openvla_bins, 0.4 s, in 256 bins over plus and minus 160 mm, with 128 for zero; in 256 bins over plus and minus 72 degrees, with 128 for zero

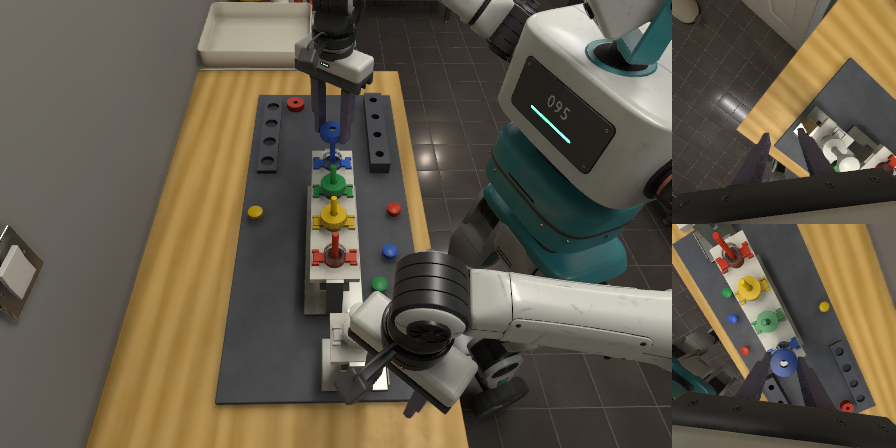R -6 -179 831, -2 61 79, -82 -46 34, 46. L 75 218 569, -2 61 79, -76 -53 39, 50. Base. Camera 777, 2 -61 -79

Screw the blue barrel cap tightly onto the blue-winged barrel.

129 133 134 128 128 128 81 128 128 128 128 128 128 100 128 128 128
